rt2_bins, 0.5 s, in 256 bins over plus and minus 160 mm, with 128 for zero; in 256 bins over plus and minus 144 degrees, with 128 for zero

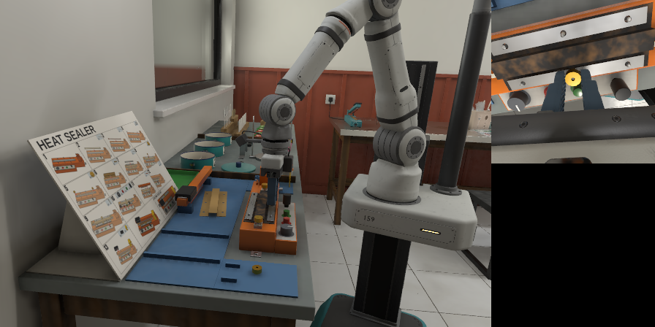R 378 -258 879, 0 1 -100, -97 -23 0, 19. Base. Camera 1154 49 1201, -86 -43 -27, -45 89 3

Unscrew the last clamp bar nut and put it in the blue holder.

0 128 129 130 128 128 144 255 128 128 128
